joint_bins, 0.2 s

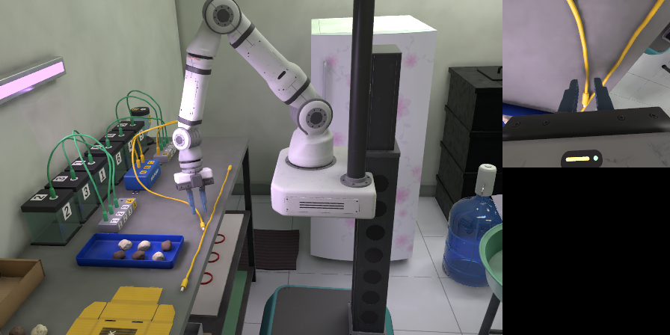R joints -20 34 131 42 23 39, 397 181 834, -13 23 -96, -86 -50 -1, 24. Torso joints 518. Base. Camera 7 1367 1518, 17 -90 -41, -99 -16 -5

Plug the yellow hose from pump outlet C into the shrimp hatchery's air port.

126 135 127 139 124 118 55 128 128 128 128
